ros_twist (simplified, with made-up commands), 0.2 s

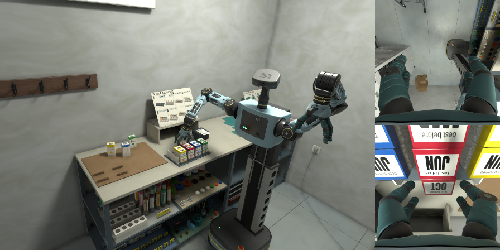R 317 -474 114, 3 -30 -95, 100 6 1, 83, tips 19 -50 131, 19 49 131, -19 48 131, -19 -49 131. L 343 438 580, 0 0 -100, 0 -100 0, 112, tips 19 66 131, 19 -66 131, -19 -66 131, -19 66 131. Base. Camera 1305 789 969, -58 -71 -40, -79 61 6

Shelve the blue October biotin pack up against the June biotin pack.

right_twist: {linear: {x: -0.002, y: -0.003, z: 0.080}, angular: {x: -0.02, y: -0.01, z: -0.04}}
right_gripper: {position: 0.083}
right_thumb: {thumb_x: 0.000, thumb_y: 0.000, thumb_z: 0.000}
right_index: {index_x: 0.000, index_y: 0.000, index_z: 0.000}
right_middle: {middle_x: 0.000, middle_y: 0.000, middle_z: 0.000}
right_ring: {ring_x: 0.000, ring_y: 0.000, ring_z: 0.000}
left_twist: {linear: {x: 0.000, y: 0.000, z: 0.000}, angular: {x: 0.00, y: 0.00, z: 0.00}}
left_gripper: {position: 0.112}
left_thumb: {thumb_x: 0.000, thumb_y: 0.000, thumb_z: 0.000}
left_index: {index_x: 0.000, index_y: 0.000, index_z: 0.000}
left_middle: {middle_x: 0.000, middle_y: 0.000, middle_z: 0.000}
left_ring: {ring_x: 0.000, ring_y: 0.000, ring_z: 0.000}
cmd_vel: {linear: {x: 0.000, y: 0.000}, angular: {z: 0.00}}
